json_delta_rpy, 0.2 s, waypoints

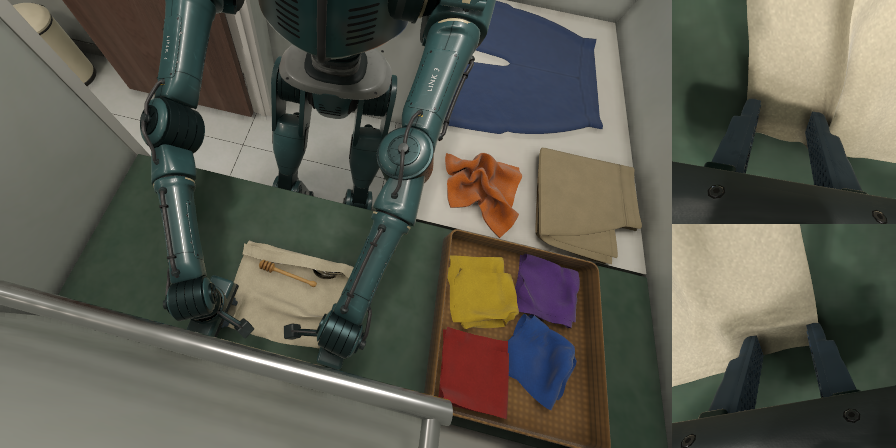R 613 -130 800, 2 0 -100, 99 -13 2, 37. L 624 117 800, 2 1 -100, -99 13 -2, 38. Base. Camera 638 89 1530, -36 -2 -93, -17 99 5

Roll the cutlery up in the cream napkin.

{"right": {"position": {"x": 0.0, "y": 0.0, "z": -3.0}}, "left": {"position": {"x": 0.0, "y": 0.0, "z": -2.0}}, "base": {"forward": 0.0, "left": -0.1, "turn_left": 0.0}}
